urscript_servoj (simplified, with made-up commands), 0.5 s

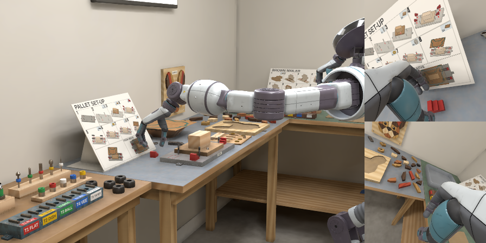R joints -28 97 88 135 81 -83 53, 569 -333 224, -1 0 -100, 100 -1 -1, 14, tips 22 34 153, 23 82 155, 8 55 93. L joints 119 93 -83 87 62 -65 49, 637 846 66, -1 1 -100, -65 -76 0, 52, tips 21 -22 153, 34 -95 155, 10 -94 154. Torso joints 291. Base. Camera -1091 2110 555, 76 -63 -18, -64 -77 -1
right: servoj([-0.4802, 1.6999, 1.5407, 2.3558, 1.4119, -1.4471, 0.9304])
right: rq_move(226)
right: set_thumb([0.022, 0.034, 0.153])
right: set_index([0.023, 0.082, 0.155])
right: set_middle([0.008, 0.055, 0.093])
left: servoj([2.0789, 1.6157, -1.4432, 1.5191, 1.0868, -1.1411, 0.8636])
left: rq_move(143)
left: set_thumb([0.021, -0.022, 0.153])
left: set_index([0.034, -0.095, 0.155])
left: set_middle([0.010, -0.094, 0.154])
set_torso([0.291])
set_base([0.000, 0.000, 0.0000])

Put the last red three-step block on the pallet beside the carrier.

right: servoj([-0.4731, 1.7021, 1.5465, 2.3533, 1.4192, -1.4542, 0.9286])
right: rq_move(225)
right: set_index([0.023, 0.082, 0.154])
right: set_middle([0.008, 0.055, 0.092])
left: servoj([2.0719, 1.6469, -1.4478, 1.4891, 1.2409, -1.0041, 0.5710])
left: rq_move(142)
set_torso([0.287])
set_base([0.000, 0.000, 0.0002])
